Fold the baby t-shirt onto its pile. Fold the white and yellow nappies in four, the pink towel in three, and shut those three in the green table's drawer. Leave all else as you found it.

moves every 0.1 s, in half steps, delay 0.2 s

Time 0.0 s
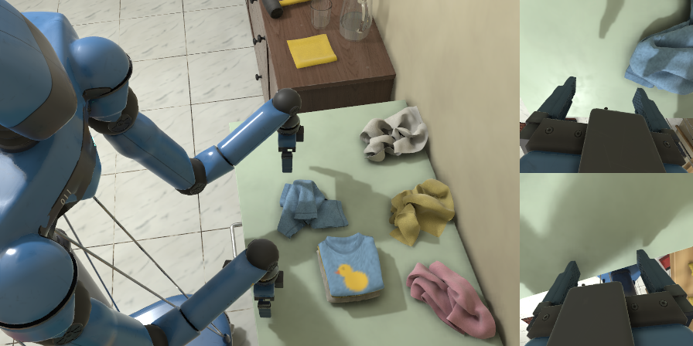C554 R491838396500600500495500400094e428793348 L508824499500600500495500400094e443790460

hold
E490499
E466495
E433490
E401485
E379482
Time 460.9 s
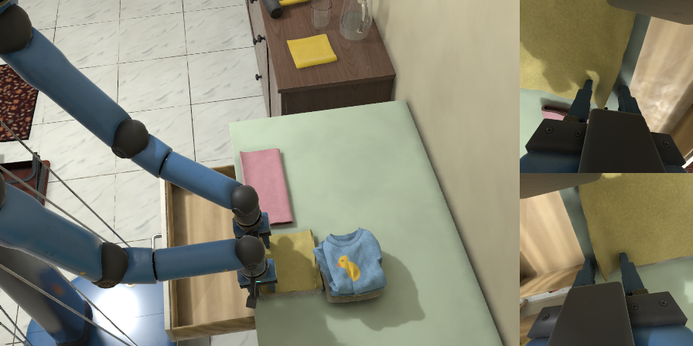C554 R488843403510599504599490509042e405773389 L485843436510599499401510490044e410758466

hold
R502504500500500500495 L504504501500500498493
R506504501500500498488 L506502501500500498486
R508504501501500496500 L508502501501500496500
R510504501501500496481 L512504502501500494479
R512506502501500496500 L512502500501500494500
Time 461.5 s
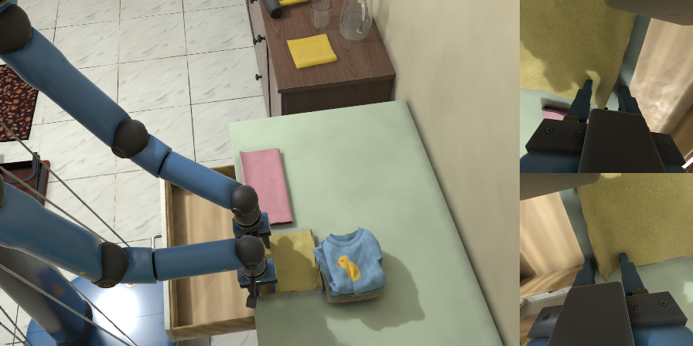C554 R489843403511599504599489509042e405773389 L485843436511599499401511490044e410757466

R510504501501500494484 L510502501501500496490
R506504501501500494500 L508502501501500496490
R506506499501500496492 L506500501501500494493
R508504499501500496500 L508500501501498494500
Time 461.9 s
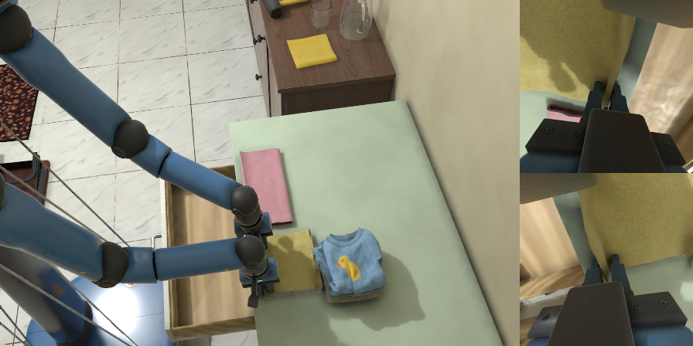C554 R491843403514599504599485509016e404773389 L487843436515599499402514490014e410758466

R508506499501500494495 L508504501501498494495
R508506499501500494495 L508506501501500496500
R506506499 L504508503502500498500
L504508503502500498500
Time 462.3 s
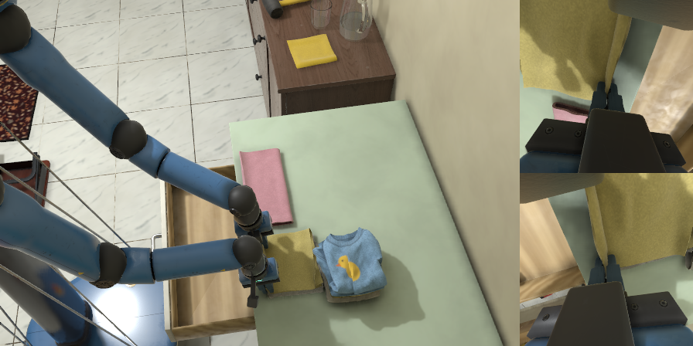C554 R492842403519598505598481509007e403774389 L489842436520598500403520489007e409759466

R502506498500500500500
hold
hold
L498508500500500502500
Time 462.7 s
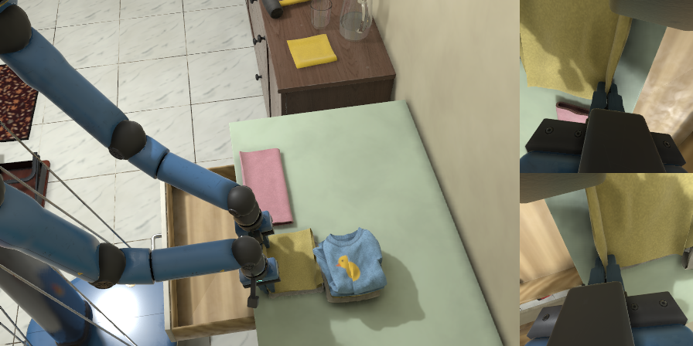C554 R493843403521598505597479509007e403774388 L490842436522598500403522490007e408759466

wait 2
R498500498500500500500 L496504499502500500500
R494494497500500498500 L492498499502500498500
R492492497501500496500 L490494499501500496500
R490490497501500494500 L488492498501500496500
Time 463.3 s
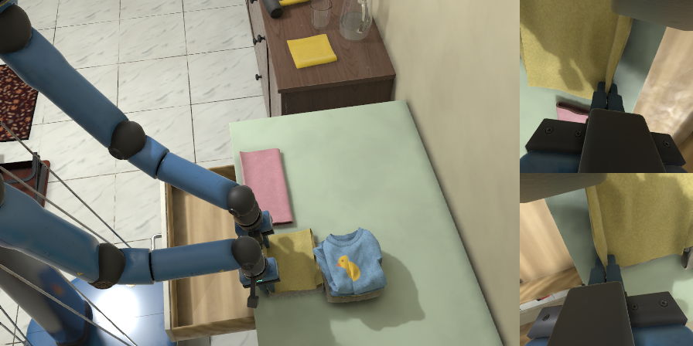C554 R493842403521598505597479509007e402774388 L490842436522598500403522489007e407760467

R484492496501500494500 L484492498501500496500
R478492495501500494500 L478492495501500494500
R473494492501500494500 L475492494501500492500
R471496492501500492500 L471494494501500492500
